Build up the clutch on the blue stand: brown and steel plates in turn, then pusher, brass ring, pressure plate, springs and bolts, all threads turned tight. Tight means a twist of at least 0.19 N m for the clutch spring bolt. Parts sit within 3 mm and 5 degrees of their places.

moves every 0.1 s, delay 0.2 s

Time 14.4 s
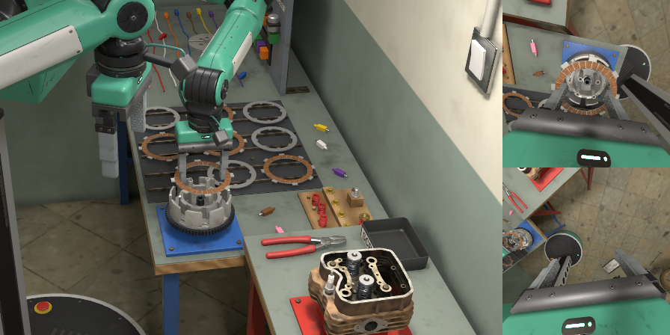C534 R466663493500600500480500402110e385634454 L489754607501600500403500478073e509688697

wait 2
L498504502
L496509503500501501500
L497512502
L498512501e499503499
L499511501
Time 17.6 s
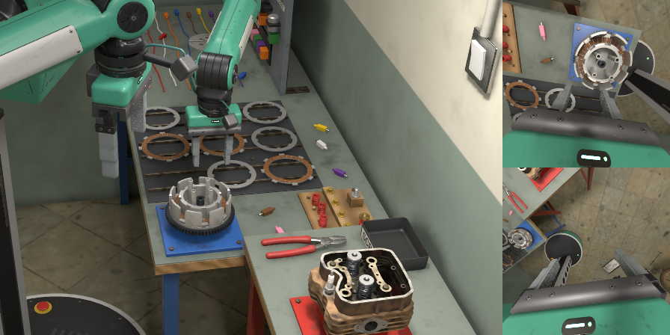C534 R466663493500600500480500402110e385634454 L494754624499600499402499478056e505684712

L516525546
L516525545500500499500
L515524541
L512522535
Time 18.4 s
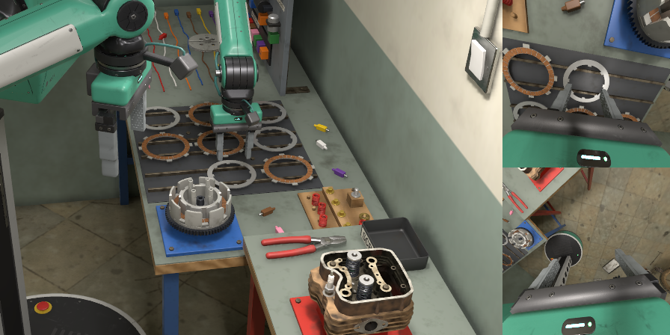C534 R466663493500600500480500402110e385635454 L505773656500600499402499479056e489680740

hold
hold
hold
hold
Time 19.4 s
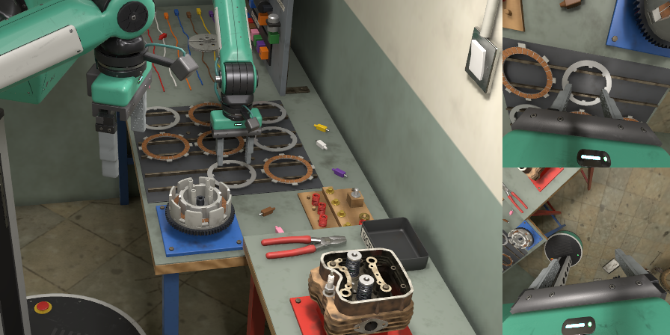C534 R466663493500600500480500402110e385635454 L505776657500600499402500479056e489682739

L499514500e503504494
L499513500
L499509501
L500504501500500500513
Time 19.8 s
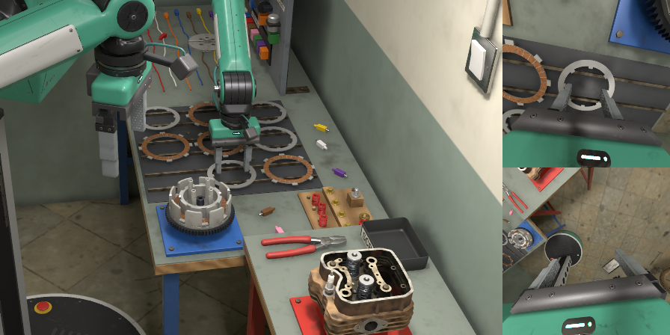C534 R466663493500600500480500402110e385634454 L504782657500600500402500479056e489684738

hold
hold
hold
hold
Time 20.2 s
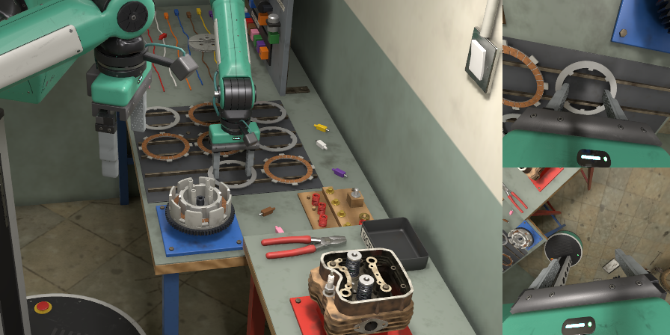C534 R466663493500600500480500402110e385634454 L504785657500600500402500479066e489685737

hold
L498491500
L497480497
L495468486
L490461475
L487458466
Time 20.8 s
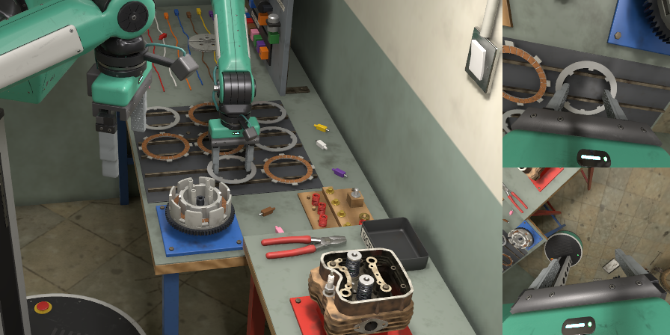C534 R466663493500600500480500402110e385634454 L503780656500600500402500478066e489684738

L485461463500500500500e520495476
L485463458
L483468456
L481478453
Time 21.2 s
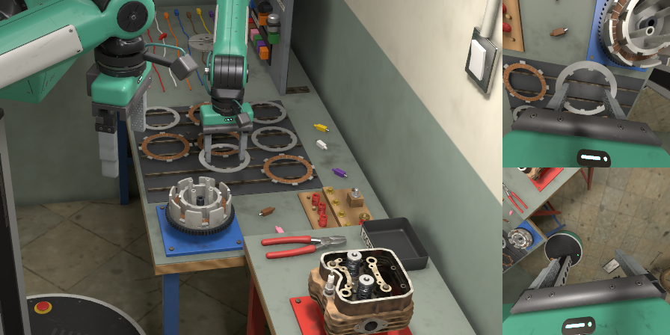C534 R466663493500600500480500402110e385634454 L499763641500600500402500478066e496681731

L481487450
L481494451
L483498455e513510451
L488502470
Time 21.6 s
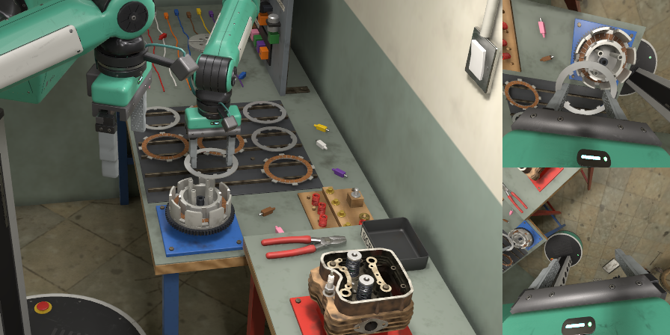C534 R466663493500600500480500402110e385634454 L492755620500600500402500478066e505684713

L494504485
L497504496
L499503500
hold
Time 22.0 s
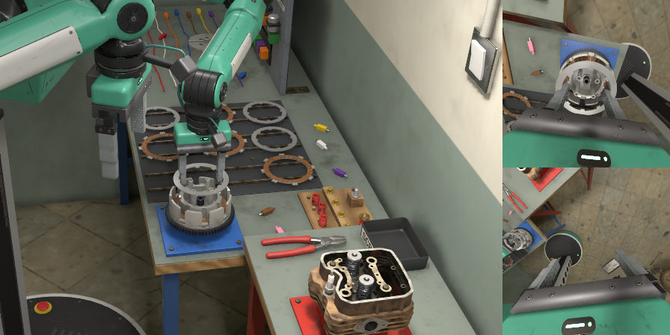C534 R466663493500600500480500402110e385634454 L488756608500600500402500478066e509688698

hold
hold
hold
hold
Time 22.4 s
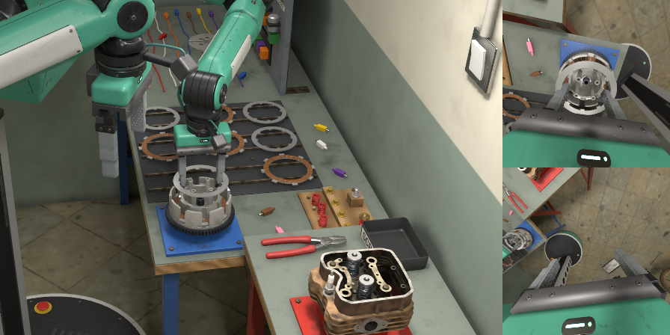C534 R466663493500600500480500402110e385634454 L488757608500600500402500478066e509689697

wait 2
L499505502
L499510502
L499512502
L499512501
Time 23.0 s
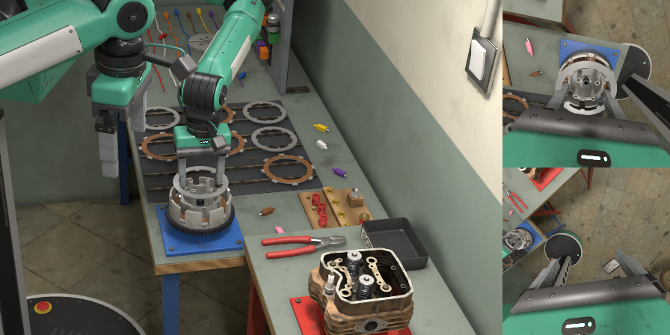C534 R466663493500600500480500402110e385634454 L488758608500600500402500478066e508689697

L500512501
L500511501
L499507501
L499503501
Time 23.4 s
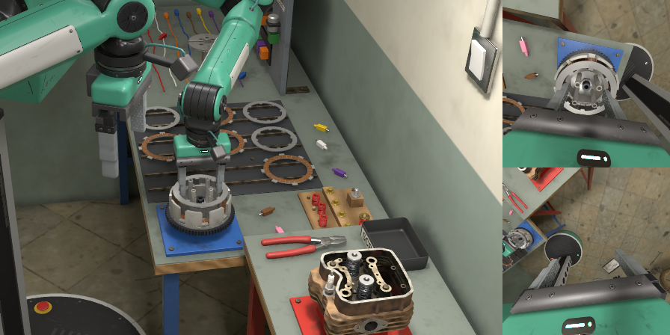C534 R466663493500600500480500402110e385634454 L488764608500600500402500478066e507692697

hold
hold
L499499501500500500490
hold
hold
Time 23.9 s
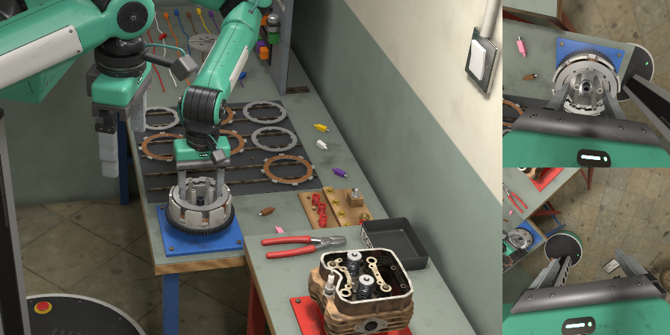C534 R466663493500600500480500402110e385634454 L488765608500600500402500479066e507693697

hold
hold
hold
L500491501
L500482502
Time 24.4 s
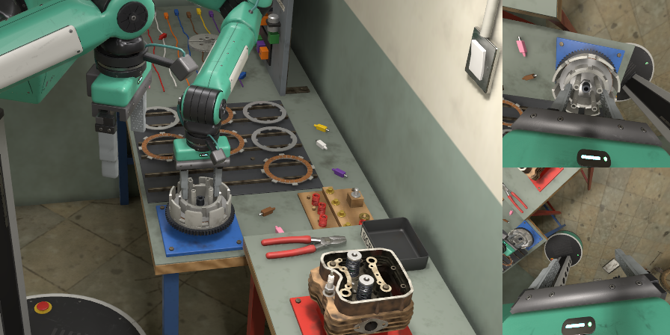C534 R466663493500600500480500402110e385634454 L488765608500600500402500479056e507693697

L501473503
L504470506500500500508
L514478517
L524490528
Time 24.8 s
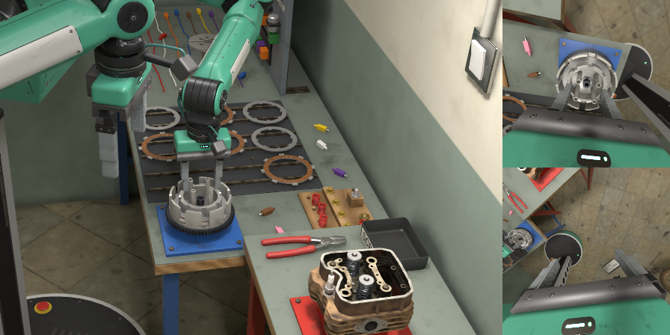C534 R466663493500600500480500402110e385634454 L488759609500600500402500479056e508690698

L532500536
L536506539
L537511540e489488536
L536515538e488491533
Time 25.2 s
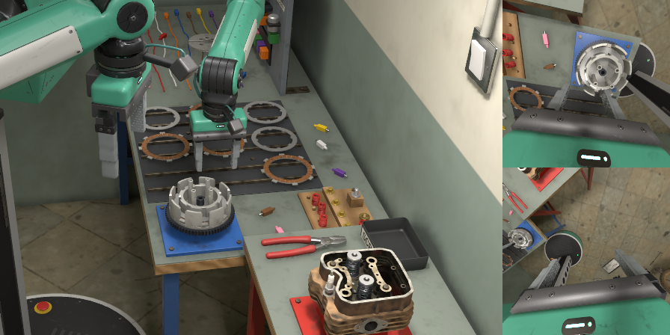C534 R466663493500600500480500402110e385634454 L497753619500600500402500478064e507683710

L535517538e487494529
L534517538e488494525
L535517539e488495523
L536517539e489496519
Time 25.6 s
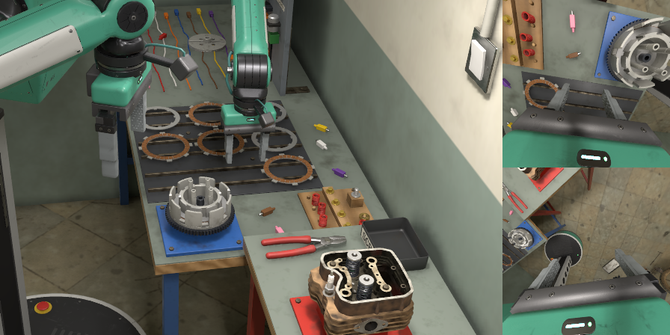C534 R466663493500600500480500402110e385635454 L513759635499600500402499479064e501679724

L536517538e491497515
L534517537e492498512
L531516534e493501509
L526515528500500499500e496501505
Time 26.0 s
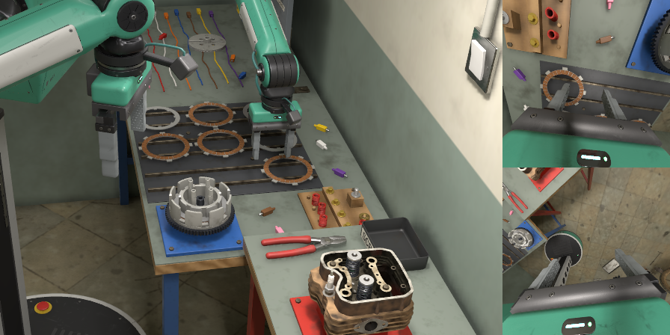C534 R466663493500600500480500402110e385635454 L528767652499600500402499479064e496678732

L515516517
L506515507
L500511501
L499505500
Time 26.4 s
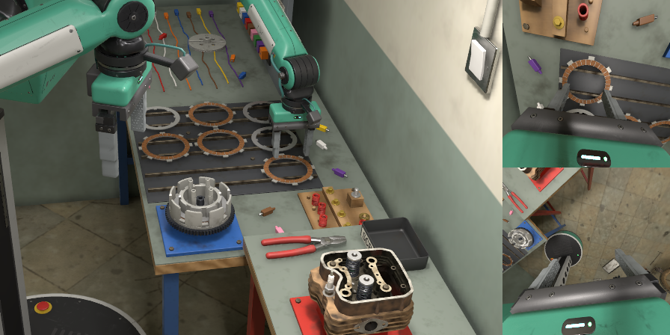C534 R466663493500600500480500402110e385635454 L539774664499600500402500478064e494678735

hold
hold
hold
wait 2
L496504502499499500500
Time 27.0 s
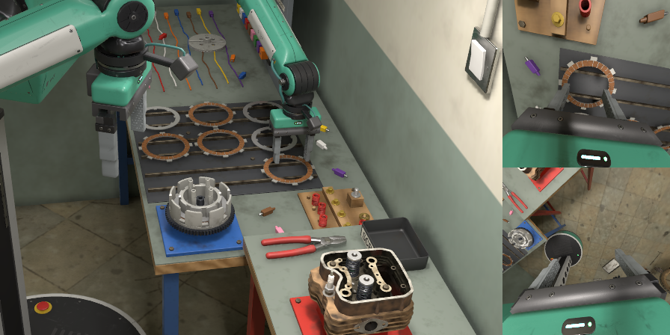C534 R466663493500600500480500402110e385635454 L539777664500600500402500479064e494680734

L494509503
L495511503
L498510501
L499510500
L499510500
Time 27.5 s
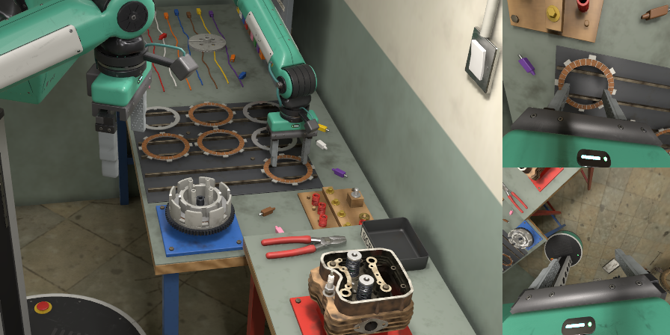C534 R466663493500600500480500402110e385635454 L537781665500600500403500478064e494681734

L500507500
L500503501500500500512
hold
hold
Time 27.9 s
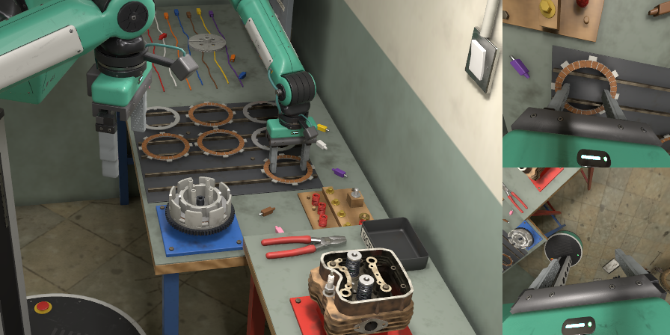C534 R466663493500600500480500402110e385635454 L537785665500600500402500478064e494683733

hold
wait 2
L498491499
L495482497
L488474488
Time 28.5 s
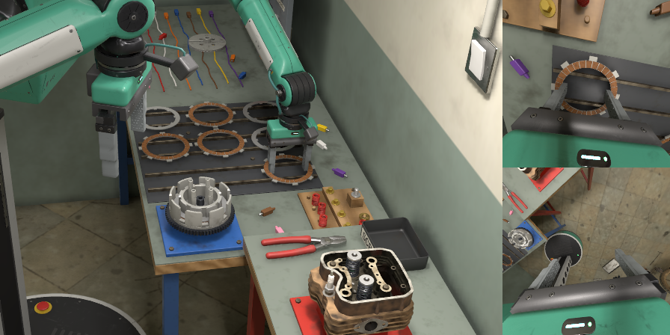C534 R466663493500600500480500402110e385635454 L537785665500600500403499478073e494683733

L479470478
L471470470
L468473466
L466475464e511497486
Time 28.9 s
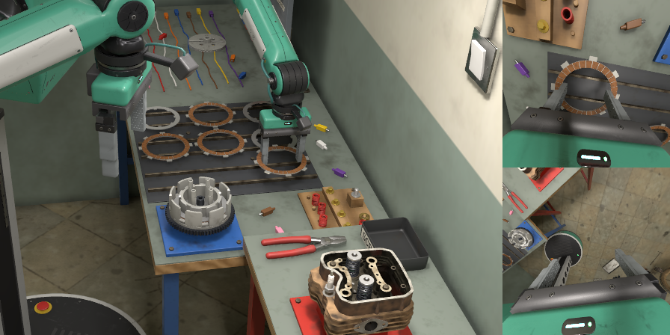C534 R466663493500600500480500402110e385635454 L531774658500600500403500478073e494680734

L465475464e513497483
L465475464
L465476464
L465479463
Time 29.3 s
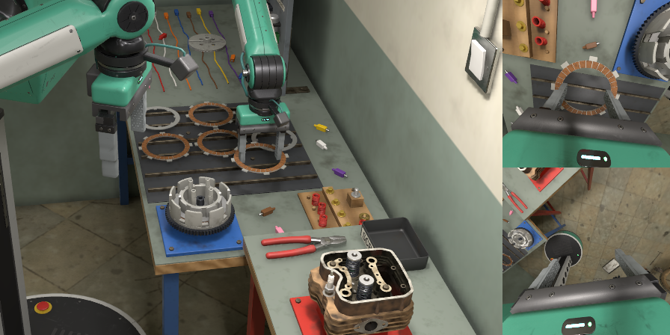C534 R466663493500600500480500402110e385635454 L518763642500600500403500478073e498679729

L464484462
L463490462
L463495461
L465498463
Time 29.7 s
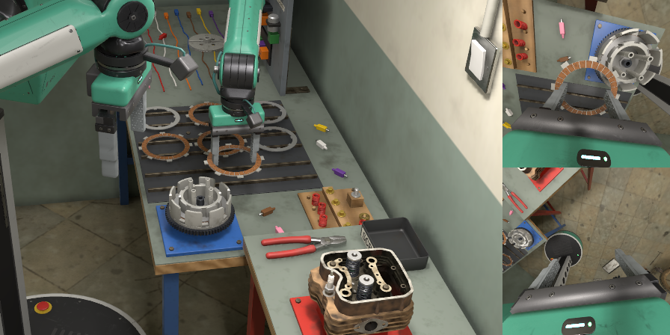C534 R466663493500600500480500402110e385635454 L503755625500600500403500478073e504681718

L468499468e508510461
L479501479e505506473
L489504490
L496505498
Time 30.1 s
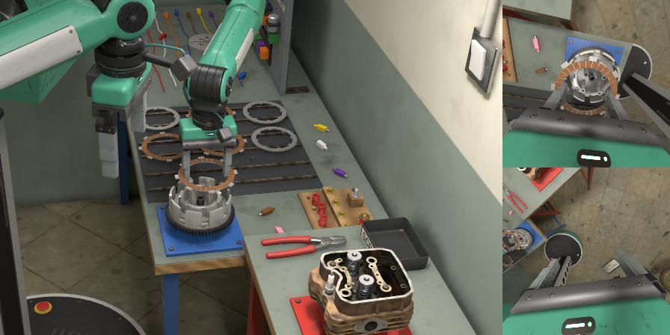C534 R466663493500600500480500402110e385635454 L489754610500600500403500478073e508687701

L499503501
L499502501
hold
hold
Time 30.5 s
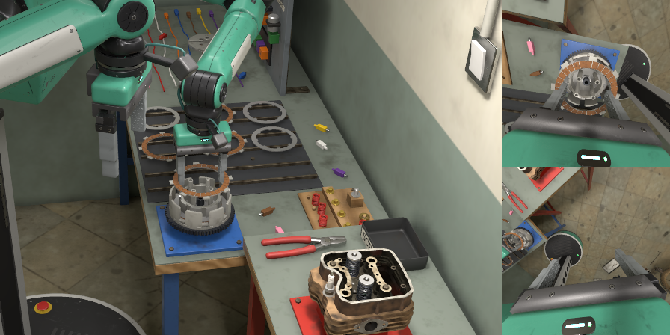C534 R466663493500600500480500402110e385634454 L488756608500600500403500478073e509688698

hold
hold
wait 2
L500504501
L500509501
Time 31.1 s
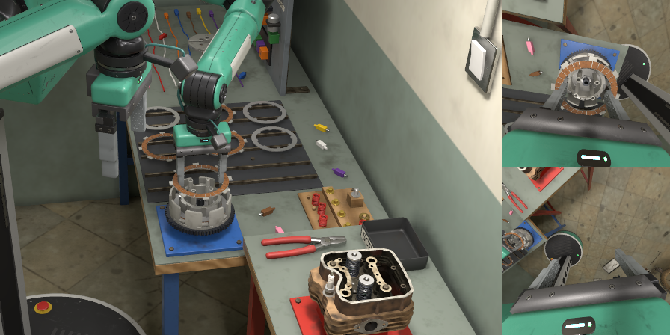C534 R466663493500600500480500402110e385634454 L488757608500600499403500478073e509689698

L499512501
L499512502
L499512502
L499511501
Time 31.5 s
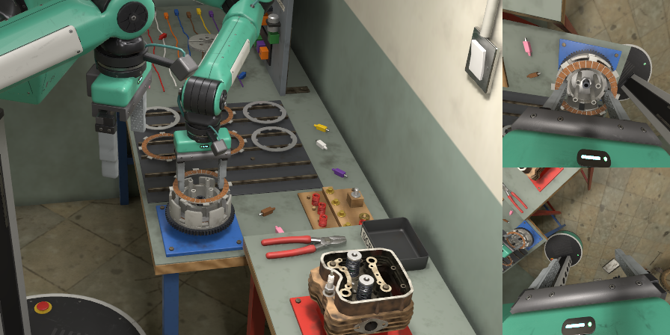C534 R466663493500600500480500402110e385634454 L488761608500600500403500478073e508690698

L499507500
L500503501
hold
hold
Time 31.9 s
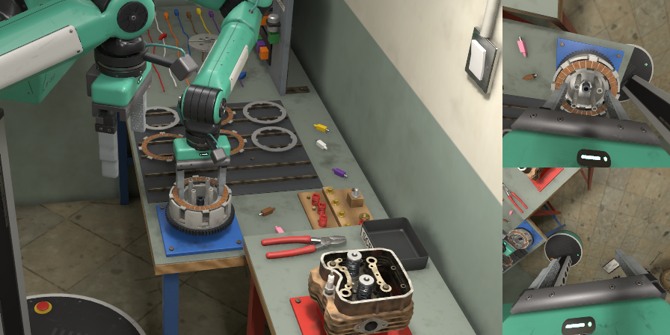C534 R466663493500600500480500402110e385634454 L488765608500600500403500478073e507693697

L499499501500500500490
L499499501500500500490
L499499501500500500493
hold
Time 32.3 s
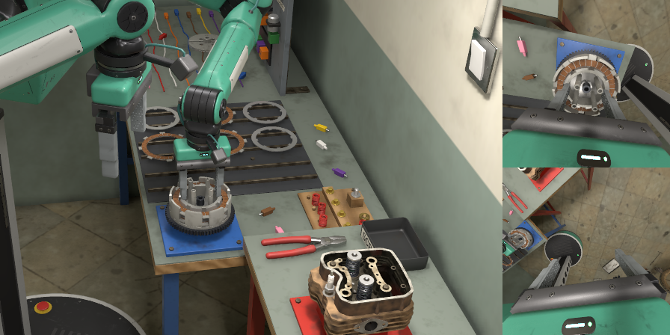C534 R466663493500600500480500402110e385634454 L488765608500600500403500478063e507693697

hold
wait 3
L500491501
L500482501
L500473503
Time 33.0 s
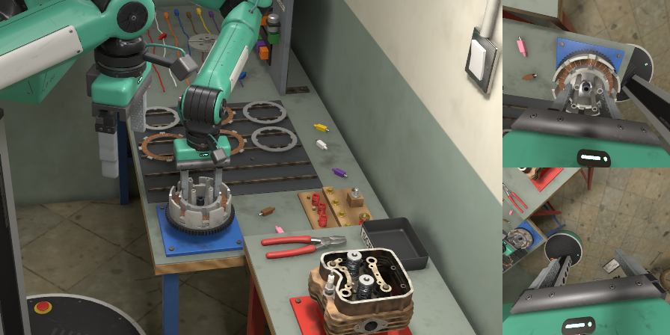C534 R466663493500600500480500402110e385634454 L488765608500600500403500478056e507693697

L502470508
L509477520
L516490533
L521499544
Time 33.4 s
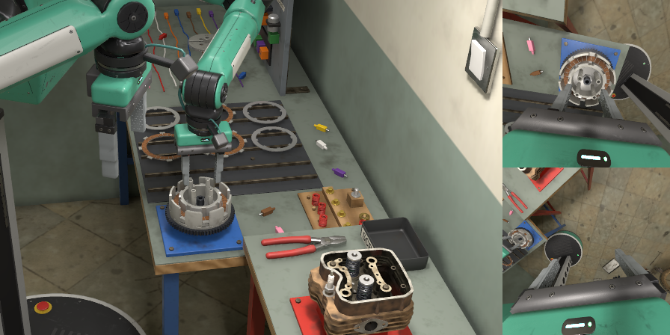C534 R466663493500600500480500402110e385634454 L489755609500600500403500478056e508688699

L523504548
L524508549e483485546
L524511548e482485542
L523512548
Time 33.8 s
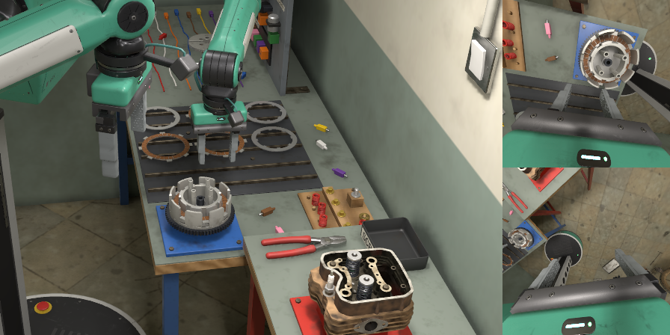C534 R466663493500600500480500402110e385634454 L497753626500600499403500478056e504682717

L524513548
L524513549
L524513548500500499500
L524513548
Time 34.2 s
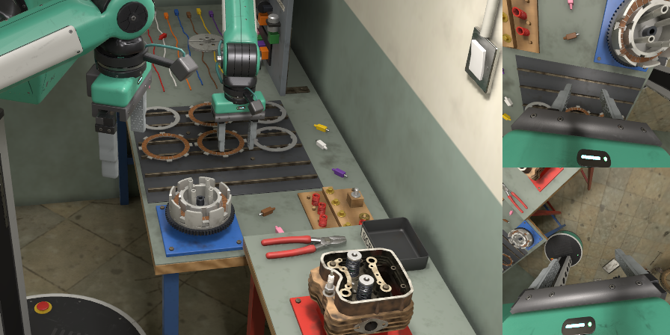C534 R466663493500600500480500402110e385635454 L507759647499600500403499478056e495677735

L524512548e481489523
L524512548e484488519
L524512548
L523512548
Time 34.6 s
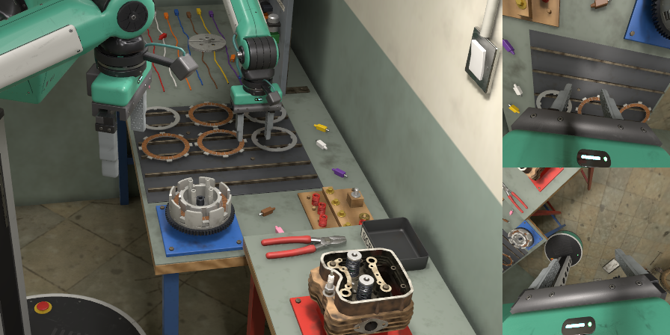C534 R466663493500600500480500402110e385635454 L517764668500600499402500478056e485673747

L523512547
L521512542
L517512533
L509514520
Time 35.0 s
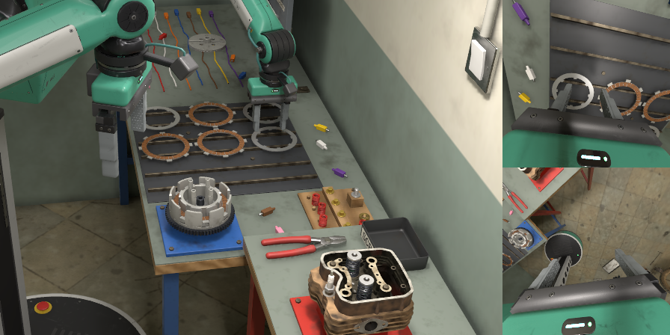C534 R466663493500600500480500402110e385635454 L527770688500600500402500478056e478670753

L503514508
L500510501
L499505500
hold
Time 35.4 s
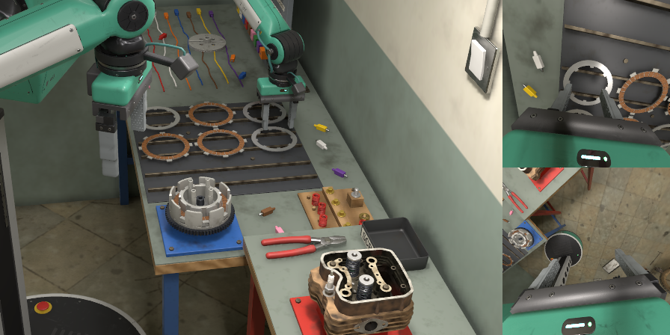C534 R466663493500600500480500402110e385634454 L531776698500600499402500478056e477671754

L499500500
hold
hold
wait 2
L499499499
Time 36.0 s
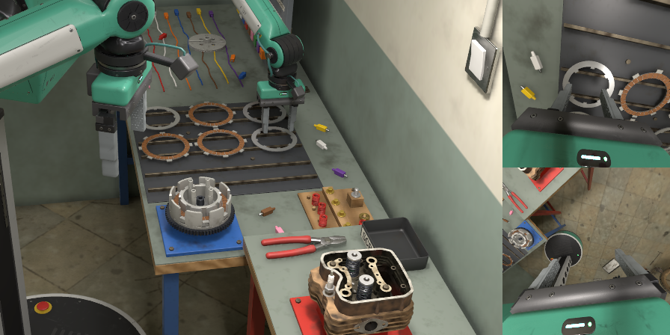C534 R466663493500600500480500402110e385634454 L531778698500600500402500478056e477672754

hold
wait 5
L496505502
L493511503501501500500
L494511503
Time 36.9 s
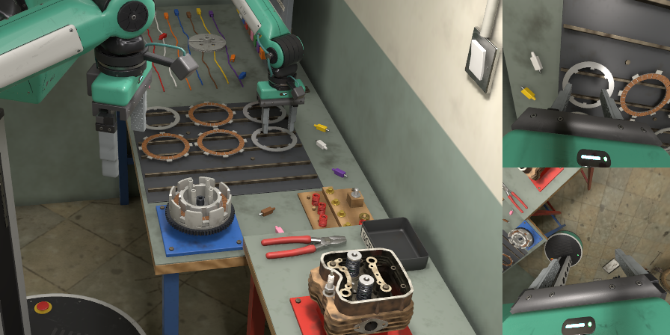C534 R466663493500600500480500402110e385634454 L531778698500600500402500478056e477672753

L498509501
L499508501
L499508500
L499505500
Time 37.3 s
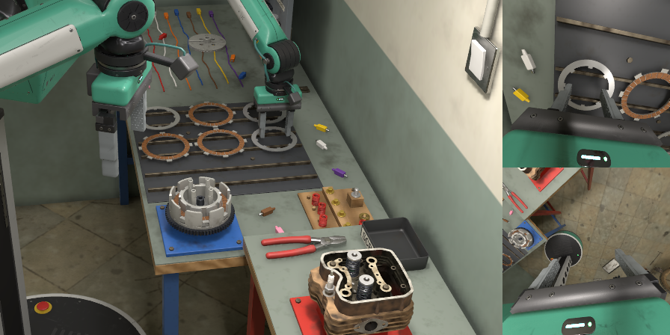C534 R466663493500600500480500402110e385634454 L530782698500600500402500479056e477673753

L499502500500500499513
L500501501
L499500501
hold
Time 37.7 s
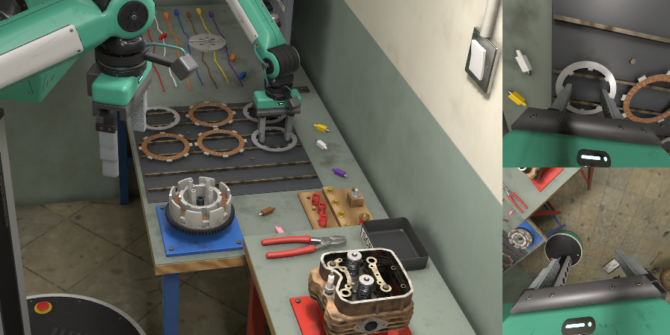C534 R466663493500600500480500402110e385634454 L530785698500600501402500479064e478675752

hold
hold
L499492499
L497483496e500490503
L492474485
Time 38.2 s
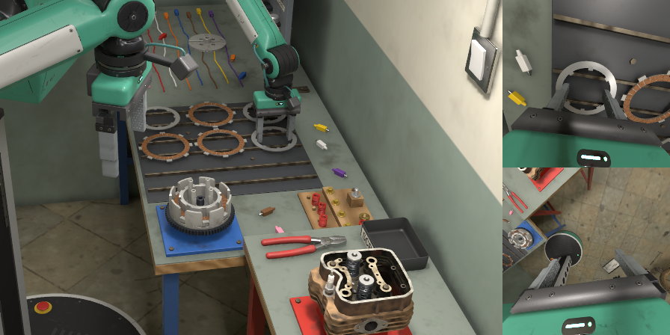C534 R466663493500600500480500402110e385634454 L530785698500600501402500479066e478675752

L485471472
L480473461
L478478456
L477481454500500501500
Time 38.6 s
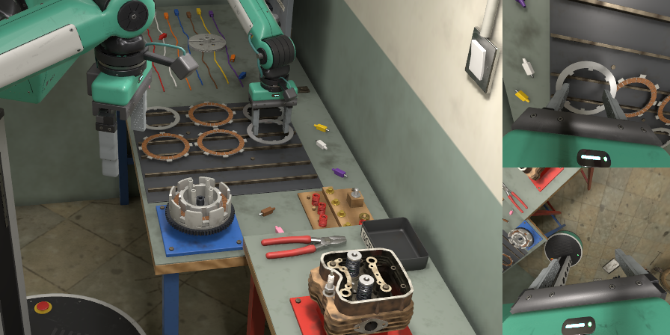C534 R466663494500600500480500402110e385634454 L526774690501600501402501479066e478671753

L476483454
L476484453e520506480
L476485454e521506478
L476485453e522509474
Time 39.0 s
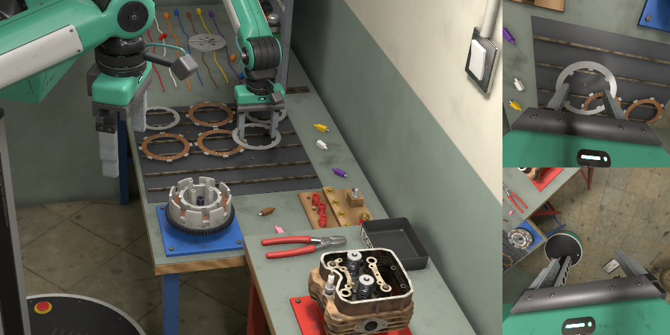C534 R466663493500600500480500402110e385634454 L516766670500600501402500479066e483673749

L476485453e522511471
L476485454e523509468
L476485454
L475487453
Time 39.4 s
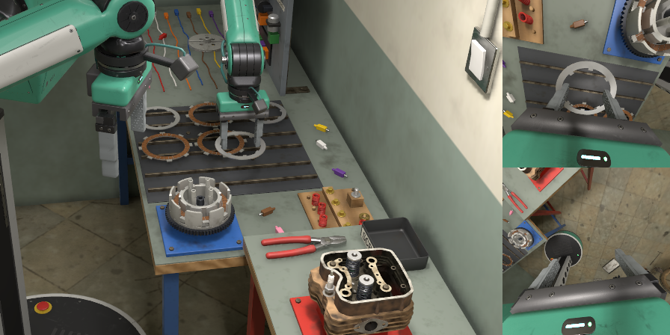C534 R466663493500600500480500402110e385634454 L507760649500600501402500478066e492676738

L475489452
L475492452
L475495453e517514451
L477497456e514512452
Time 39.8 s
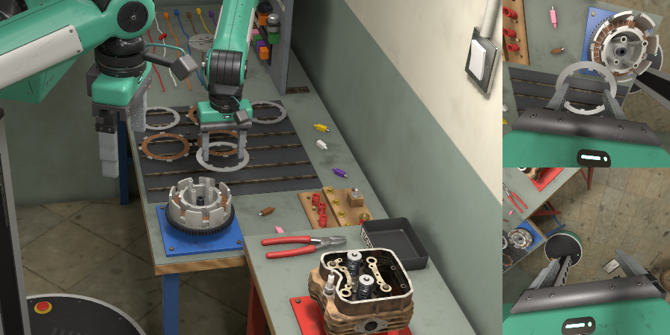C534 R466663493500600500480500402110e385634454 L497755628500600501402500478066e502681721

L480498461e510510457
L486501475
L492504488
L497505497
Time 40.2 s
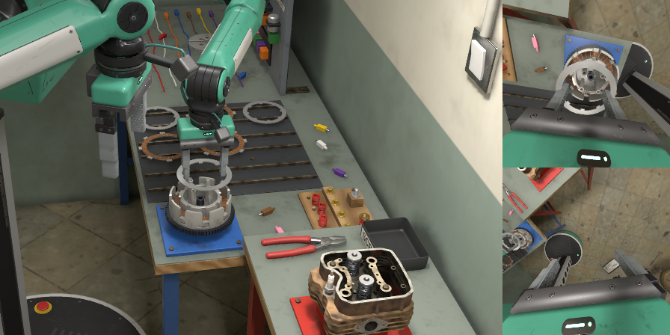C534 R466663493500600500480500402110e385634454 L489754610500600501402500479066e508687701

L499503501
hold
L499500501
hold
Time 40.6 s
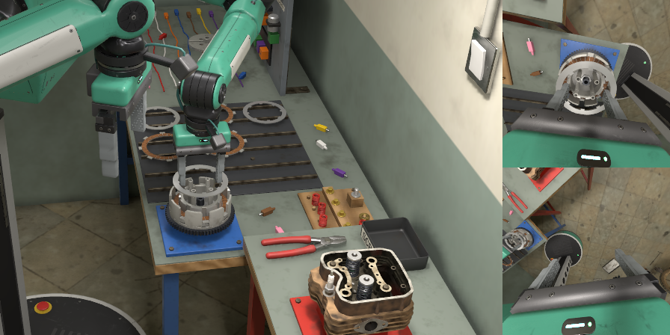C534 R466663493500600500480500402110e385634454 L488756608500600501402500478066e509689697

hold
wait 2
L500499502
hold
hold
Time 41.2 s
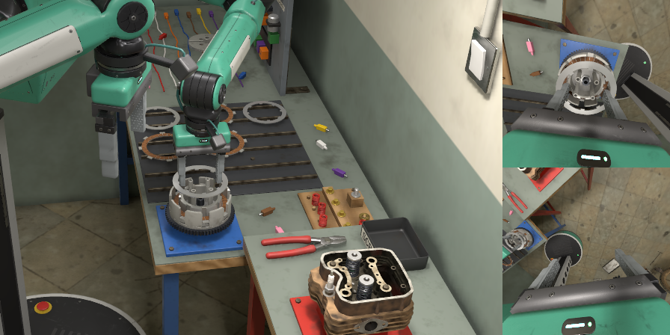C534 R466663493500600500480500402110e385634454 L488757608500600501402500479066e508689697

hold
hold
L499499502
hold
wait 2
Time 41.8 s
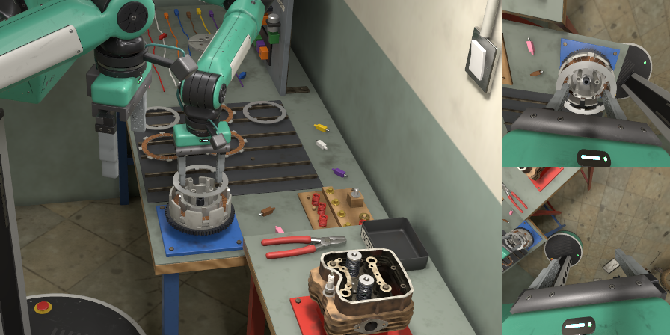C534 R466663493500600500480500402110e385634454 L488756608500600501402500479066e508689697

L500505500
L500510500499500500500
L499512500
L499512501
L499512501
